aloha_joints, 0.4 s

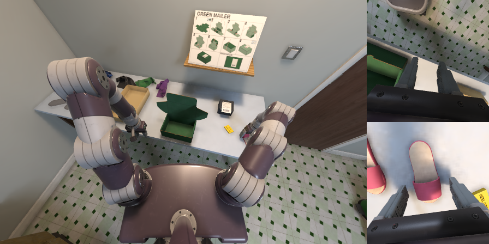R joints 39 73 7 70 0 29 -41, 435 -488 809, 0 0 -100, -5 100 0, 84. L joints 13 25 8 131 2 14 -15, 345 250 995, 1 -1 -100, 1 100 -1, 40. Torso joints 791. Base. Head 0 57. Camera 13 -1 1653, 54 0 -84, 0 -100 0
[0.223, 0.442, 0.142, 2.295, 0.039, 0.252, -0.268, 0.43, 0.673, 1.278, 0.125, 1.223, -0.007, 0.514, -0.719, 0.90, 0.791, 0.000, 0.000, 0.000, 0.001, 0.996]

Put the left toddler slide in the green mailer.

[0.223, 0.442, 0.142, 2.295, 0.039, 0.252, -0.268, 0.43, 0.673, 1.319, 0.125, 1.189, -0.007, 0.505, -0.719, 0.90, 0.791, 0.000, 0.000, 0.000, 0.004, 0.996]
